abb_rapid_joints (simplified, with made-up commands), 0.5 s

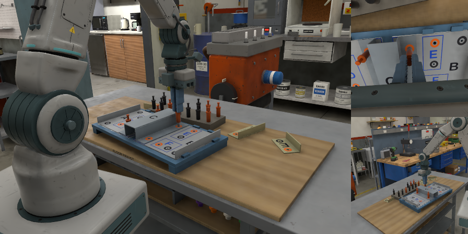R joints 6 19 0 118 0 43 13, 484 -46 970, 0 0 -100, -33 -94 0, 8. Torso joints 529. Camera -271 -437 1254, 83 44 -35, 45 -89 -5
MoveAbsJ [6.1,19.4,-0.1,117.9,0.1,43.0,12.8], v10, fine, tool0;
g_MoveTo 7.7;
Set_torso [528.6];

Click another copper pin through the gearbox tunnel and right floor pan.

MoveAbsJ [6.1,21.2,-0.1,118.3,0.1,41.0,12.8], v30, fine, tool0;
g_MoveTo 0.0;
